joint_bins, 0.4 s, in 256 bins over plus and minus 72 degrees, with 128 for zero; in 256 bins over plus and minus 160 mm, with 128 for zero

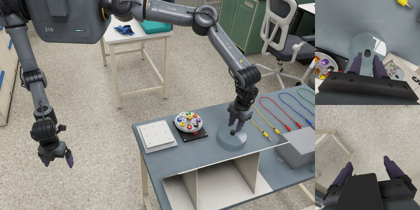R joints 15 -8 -32 79 11 -96 21, 463 -2 857, 0 0 -100, 0 -100 0, 94. L joints 36 87 -71 58 -58 16 12, 253 767 922, 0 0 -100, 80 61 -1, 34. Torso joints 534. Base. Camera 1034 444 1717, -75 -4 -66, -6 100 1

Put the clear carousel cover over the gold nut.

128 128 128 128 128 128 128 255 127 127 128 127 129 128 128 91 128 128 128 128
